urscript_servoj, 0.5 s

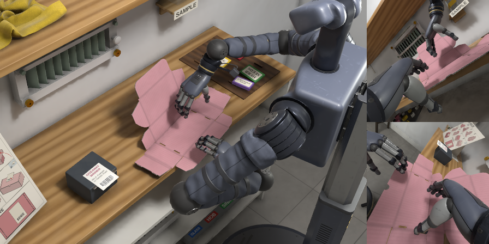R joints 46 37 -58 112 66 -68 -12, 449 -43 945, 0 0 -100, 28 96 0, 95, tips 15 -15 122, 21 95 125, 4 95 125, -13 95 122, -28 96 107. L joints 40 28 -127 119 -65 -109 107, 330 60 882, 77 -12 -62, -62 9 -78, 96, tips 15 16 121, 21 -97 125, 4 -97 125, -12 -97 122, -28 -98 106. Torso joints 758. Base. Camera -165 1223 2268, 33 -63 -70, -87 -50 5
servoj([0.8063, 0.6378, -1.0116, 1.9611, 1.1603, -1.1799, -0.2097]) # right
rq_move(3) # right
set_thumb([0.015, -0.015, 0.122]) # right
set_index([0.021, 0.095, 0.125]) # right
set_middle([0.004, 0.095, 0.125]) # right
set_ring([-0.013, 0.095, 0.122]) # right
set_little([-0.028, 0.096, 0.107]) # right
servoj([0.7027, 0.4946, -2.2175, 2.0776, -1.1329, -1.9012, 1.8690]) # left
rq_move(0) # left
set_thumb([0.015, 0.016, 0.121]) # left
set_index([0.021, -0.097, 0.125]) # left
set_middle([0.004, -0.097, 0.125]) # left
set_ring([-0.012, -0.097, 0.122]) # left
set_little([-0.028, -0.098, 0.106]) # left
set_torso([0.758])
set_base([0.000, 0.000, 0.0000])

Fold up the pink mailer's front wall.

servoj([0.7666, 0.6454, -1.0265, 1.9589, 1.1213, -1.1433, -0.2087]) # right
rq_move(121) # right
set_thumb([0.015, 0.009, 0.124]) # right
set_index([0.021, 0.071, 0.126]) # right
set_middle([0.004, 0.072, 0.125]) # right
set_ring([-0.013, 0.071, 0.122]) # right
set_little([-0.027, 0.079, 0.109]) # right
servoj([0.6321, 0.5230, -2.1576, 2.0156, -1.2123, -1.8336, 1.8836]) # left
rq_move(109) # left
set_thumb([0.015, -0.007, 0.124]) # left
set_index([0.021, -0.073, 0.125]) # left
set_middle([0.004, -0.074, 0.125]) # left
set_ring([-0.012, -0.074, 0.122]) # left
set_little([-0.028, -0.080, 0.109]) # left
set_base([0.000, 0.000, -0.0003])
